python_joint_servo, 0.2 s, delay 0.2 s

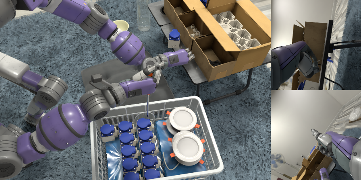R joints 68 0 -50 97 -151 19 -102, 545 253 578, -9 100 0, 100 9 0, 0, tips 66 95 79, 22 43 69, 5 43 69, -12 40 67. L joints 61 41 -40 55 -53 -58 82, 569 578 293, 8 86 -51, -87 -19 -45, 0, tips 17 -38 106, 19 -54 108, 7 -43 71, -10 -41 63. Torso joints 22. Camera 751 -225 1166, -29 50 -82, 89 44 -4
right.servo_j([1.181, 0.007, -0.877, 1.688, -2.637, 0.335, -1.776])
right.gripper.move(0.000)
right.move_thumb(0.066, 0.095, 0.079)
right.move_index(0.022, 0.043, 0.069)
right.move_middle(0.005, 0.043, 0.069)
right.move_ring(-0.012, 0.040, 0.067)
left.servo_j([1.061, 0.713, -0.699, 0.963, -0.920, -1.019, 1.435])
left.gripper.move(0.000)
left.move_thumb(0.017, -0.038, 0.106)
left.move_index(0.019, -0.054, 0.108)
left.move_middle(0.007, -0.043, 0.071)
left.move_ring(-0.010, -0.041, 0.063)
torso.move(0.022)

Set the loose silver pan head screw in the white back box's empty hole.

right.servo_j([1.181, 0.007, -0.877, 1.689, -2.638, 0.337, -1.776])
right.move_thumb(0.064, 0.096, 0.079)
right.move_index(0.023, 0.044, 0.066)
right.move_middle(0.006, 0.045, 0.064)
right.move_ring(-0.012, 0.041, 0.064)
left.servo_j([1.068, 0.737, -0.799, 0.914, -1.052, -0.976, 1.353])
left.move_thumb(0.017, -0.040, 0.105)
left.move_index(0.019, -0.052, 0.107)
left.move_middle(0.006, -0.043, 0.071)
